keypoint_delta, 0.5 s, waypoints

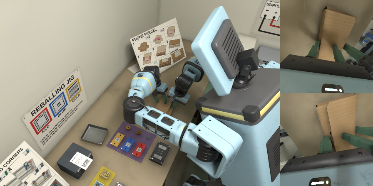R 202 979 839, -13 99 7, -87 -15 47, 0. L 129 977 878, 31 93 -17, 82 -36 -44, 46. Base. Camera 1017, 0 72 69, 100 0 0

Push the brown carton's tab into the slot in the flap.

R501507500507500497499500502 L500503500496502502504499498 B500500500
